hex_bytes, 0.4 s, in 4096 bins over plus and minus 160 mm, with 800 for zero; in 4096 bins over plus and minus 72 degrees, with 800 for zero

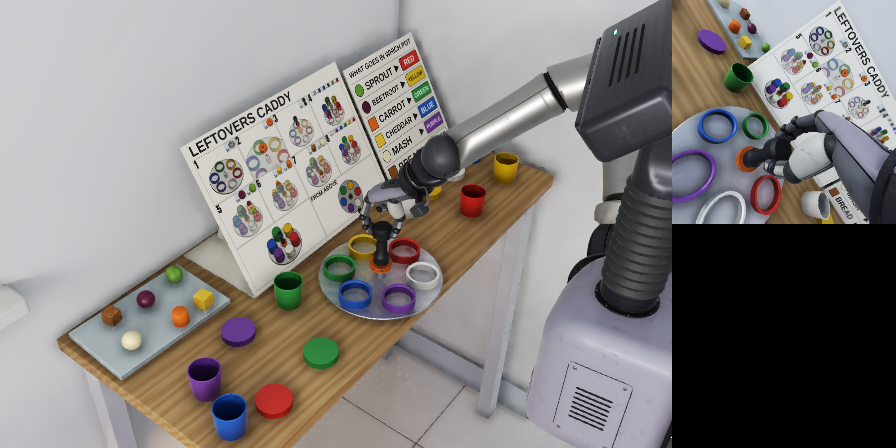R 78 833 1058, 1 100 0, -88 1 47, 30, tips 11 19 104, 20 60 105, 5 62 105, -9 35 48. Base. Camera 950, 0 61 79, 100 0 0

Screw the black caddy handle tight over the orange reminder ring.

7FD81A7FF8007FEC70CFF7F17C18277FF81C80D80381C81B80080C7EF800800800
